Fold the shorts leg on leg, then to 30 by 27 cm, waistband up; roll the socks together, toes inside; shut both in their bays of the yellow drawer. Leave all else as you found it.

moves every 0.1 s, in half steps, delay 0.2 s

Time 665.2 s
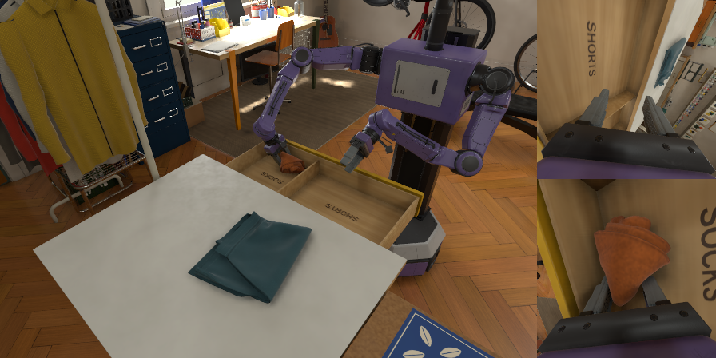C537 R509716571541590512438537431050e530616616 L562679502436557449462418457060e671679502

R463478525498498511500
R465466520496496513500
R471454511496496516510
R476444502495496517500
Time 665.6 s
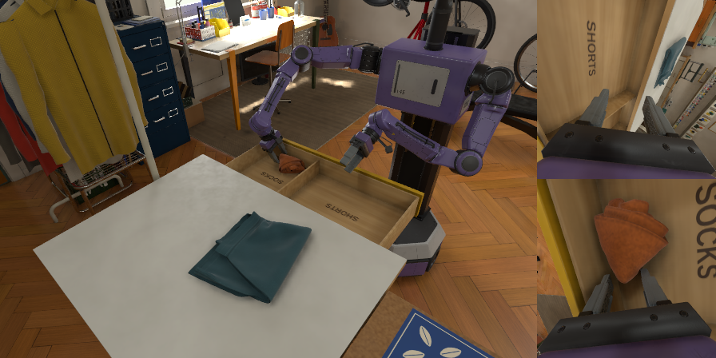C537 R503712576536592512437534430050e530615620 L562679502436557449462418457060e671679502

R483438498494498519500
R486438492492498517500
R488440489492498517500e510476542
R489442482492498517500e510480536
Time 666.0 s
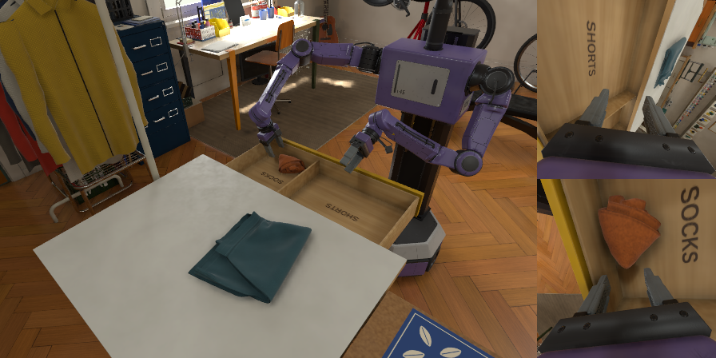C537 R500705576528595510436526428060e531610625 L562679502436557449462418457060e671679502

R492444479492498517500e508482529
R495444473492498517500e508482524
R497444470495498517500e509482522
R499446469495500517500e508482515
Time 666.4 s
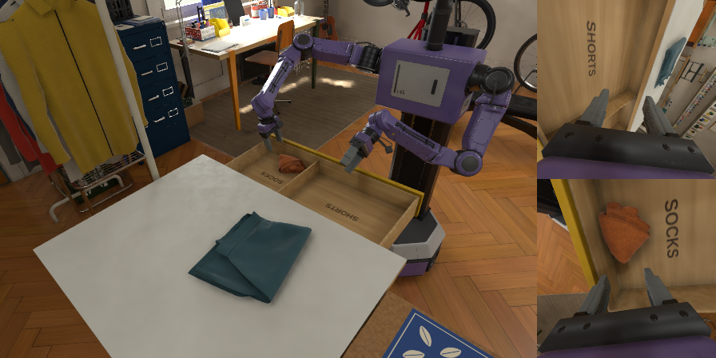C537 R498694573517598506434516426060e533606632 L562679502436557449462418457060e671679502

R500450467494500516500
R500458470493500513500
R502468474496498510500
R502480483
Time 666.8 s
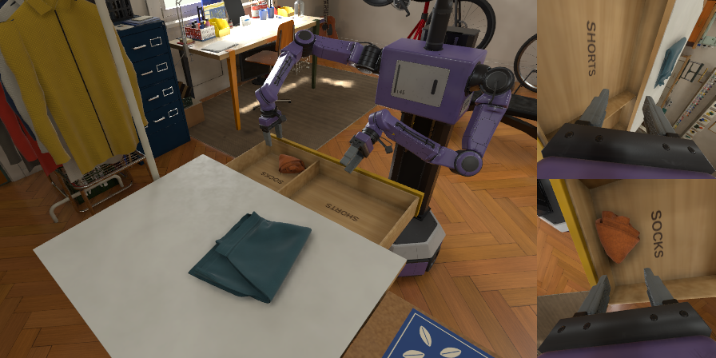C537 R498686568509600502434507426060e534603634 L562679502436557449462418457060e671679502

hold
R501496496499500501500
hold
hold
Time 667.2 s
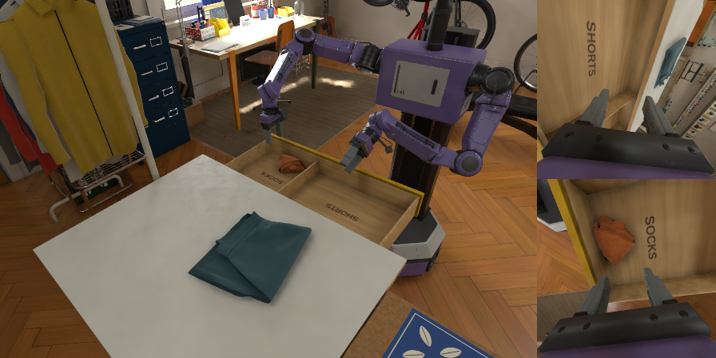C537 R498684566506600502434505425060e534602634 L562679502436557449462418457060e670679502

hold
R507498493500494500510 L504498496499500499500
R512496484500488503500 L510496490
R522492471499478504500 L513492482499498499500
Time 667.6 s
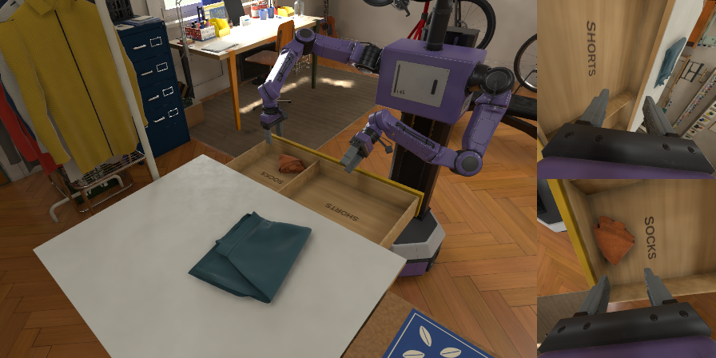C537 R498684566506600501434505425060e534602634 L562679502436557449462418457060e670679502

R528490461497470509500 L519490477
R532488451497462509500 L524488471499496499500
R535486445496458510500e496492477 L527488468
R536486443496456510500e496492475 L527486468499498499500
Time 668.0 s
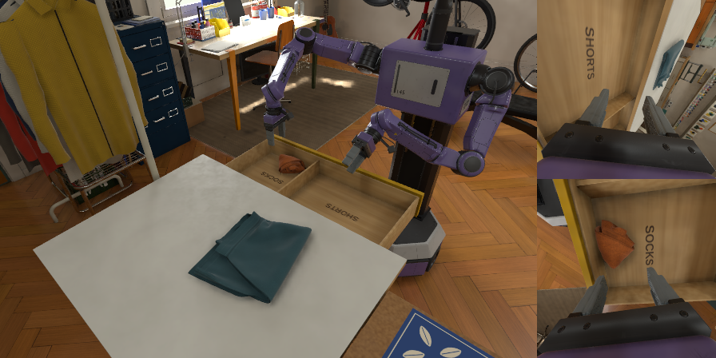C537 R502683561502600501445502416070e534600632 L565678499437557448462418457060e672679500

R536488441496456510500e498490473 L528488466499498499500
R536488441496456510500e497490468 L528486466499496499500
R536488438496456510500e497492468 L531486466
R536488438496456510500 L530486468499496499500
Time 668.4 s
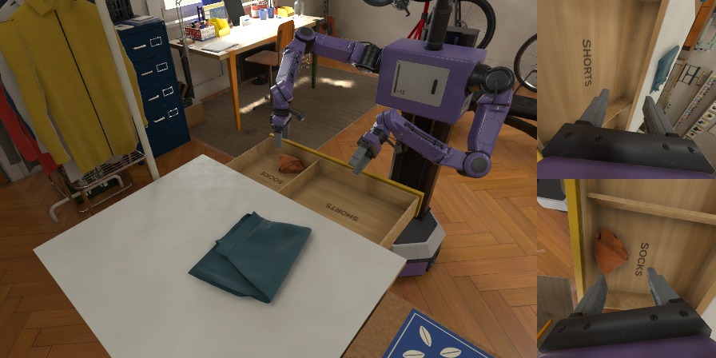C537 R506681553497600499464498407070e534599629 L569676494437557447462418457060e675678498

R534488436496454510500 L531486466e524498486
R536490435496454510500 L530486468499496499500e522498488
R534490434496454510500 L531488466e525498488
R534490434496456510500 L533488468497498497500
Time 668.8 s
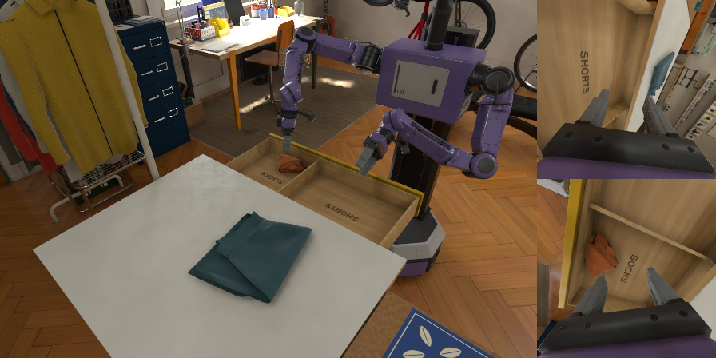C537 R513679542492600496491495401070e533597622 L574674488439557445462418457060e680678495

R533490435496456510510 L533488468497498497500
R533490432495456512500 L533488468497496497500
R533490432495456512500 L533486468
R531492431495456512500 L533488468
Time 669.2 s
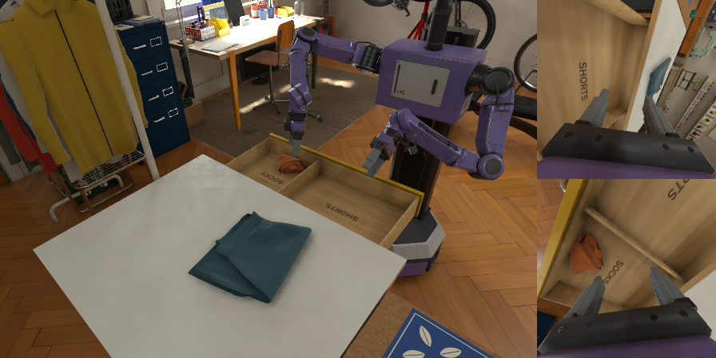C537 R518677531488599492516494401080e534596615 L579672483440557444462418457060e684677492

R531492431496456510500e502504453 L536488467499498499500
R530492430496454510500e502508453 L536488467499496499500e532484475
R530492427496454510500e502508453 L536488467e534472463
R530492427496456510500e507508452 L536488467500496497500e535462453
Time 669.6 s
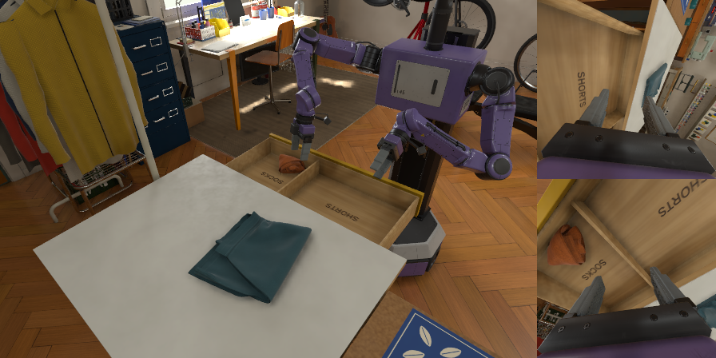C537 R522676522485598487536493407080e534596609 L584670479441557442462418458060e688676490

R530494427496456510500 L536488467e538456450
R528492425496456510500 L537490466500496497500e541454453
R528494425496454510500 L537488466e542454457
R527494424495456512500 L538488467499496499500e543460466
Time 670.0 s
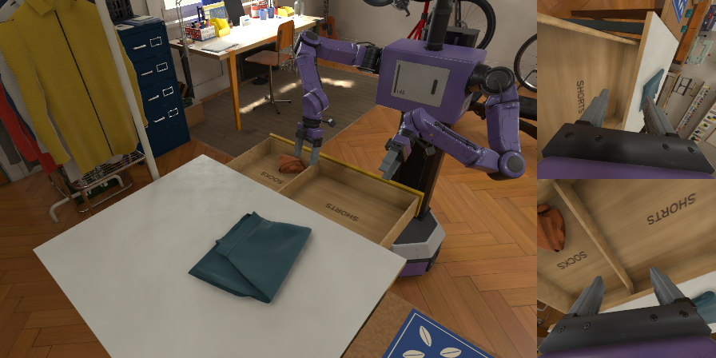C537 R527675509483597481561495421080e535597600 L590668473443557441462418457060e695669482

R527494424495456512500 L538490467e544460470
R525494425495458512500 L537490469497498497500e543458471
R523494431496460510500 L534490472e540454472
R519496441496466507500 L530492476499498499500e536458476
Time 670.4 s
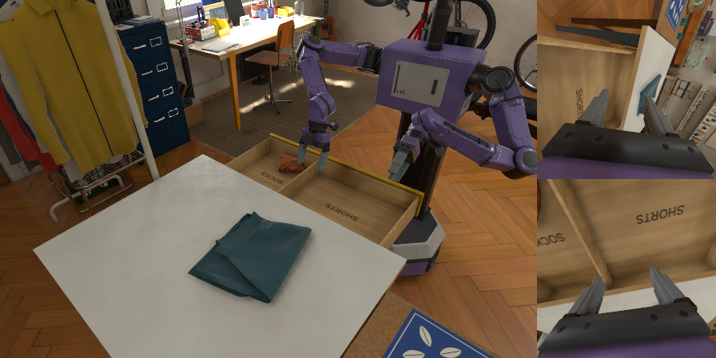C537 R531674497483595475578497438080e537599592 L596666468445557440462418457060e702663477

R514498453497474506500 L523492481e528464482
R509498470497482503500
L508498494
R501500496499496501500
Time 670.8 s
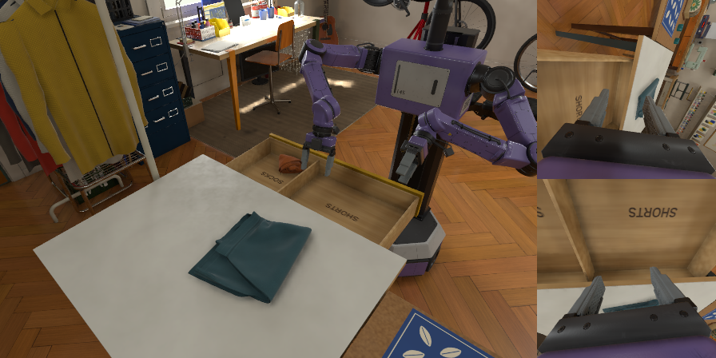C537 R534674488484594471587500451080e539601586 L600665464446557439462418457060e707657473

hold
hold
hold
R500494500 L500496500
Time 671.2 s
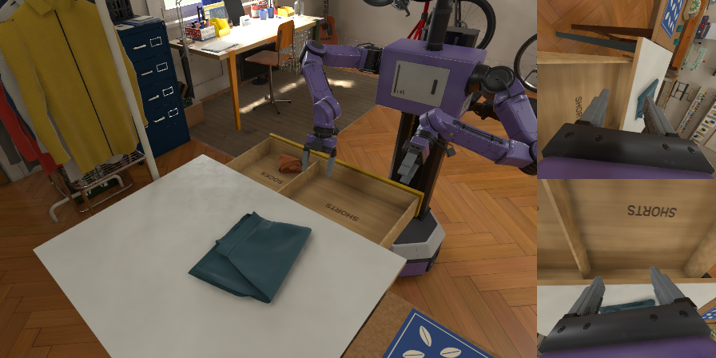C537 R534674488484594470588500453080e539602586 L600665464445557439462418457060e707656473

R500482500e500482500 L500482500e496480499
R500462500e500464500 L500462500e497464497
R500444500e500448500 L500444500e496448496
R501438501e500444500 L500438500e494444497
R500440500e500444500 L500440500e496444499
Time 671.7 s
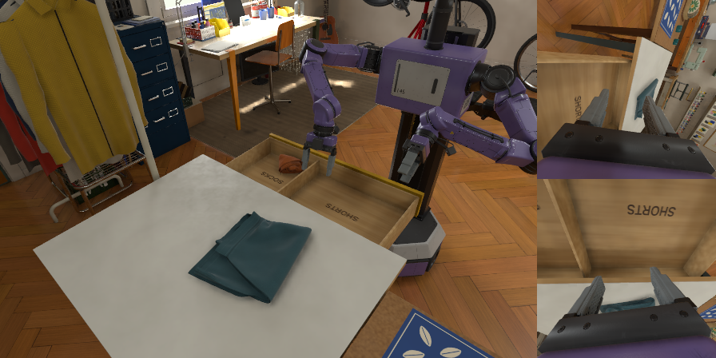C537 R534670488484594470588500453080e539597586 L600662464446557439462418457060e707652473

R500450500e499448499 L500450500e499448501
R500466500e500458497 L500466500e502458504
Le502474504
hold
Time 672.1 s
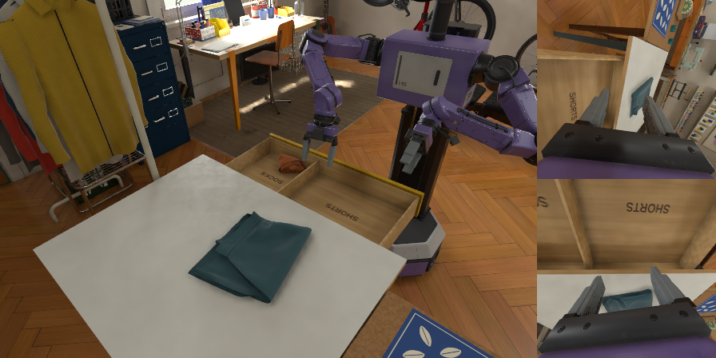C537 R534661488484594470588500453080e539589586 L600653464446557439462418457060e707644473

hold
hold
hold
B504500500
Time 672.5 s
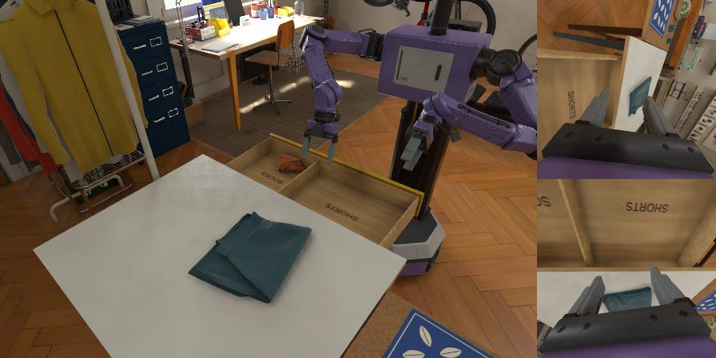C537 R534660488484594470588500453080e539588586 L600652464446557439462418457060e707643473

B513500500
B525500500
B536500500
B546500500
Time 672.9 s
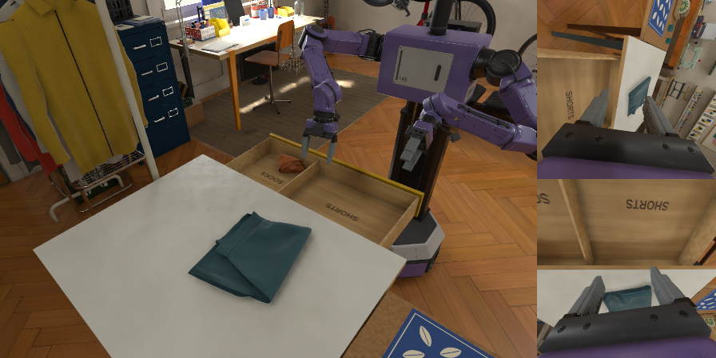C537 R533659486484594469588500453080e538588584 L599651462445557438462418458060e706643472

B555500500
B561500500
B566500500
R499502499 B568500500
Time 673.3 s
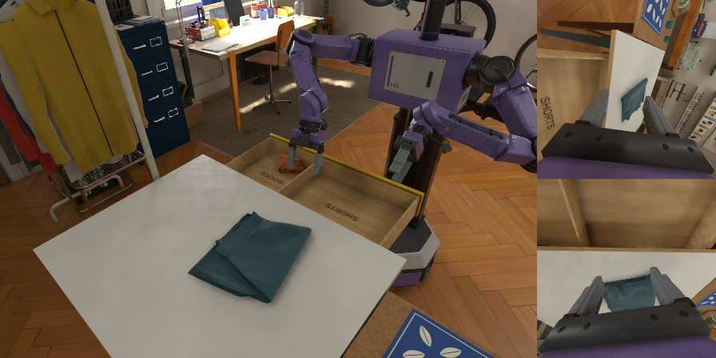C537 R519660470484594470588500453080e526588570 L585651447446557439462418457060e694643458

B569500500
B566500500
B562500500
B555500500
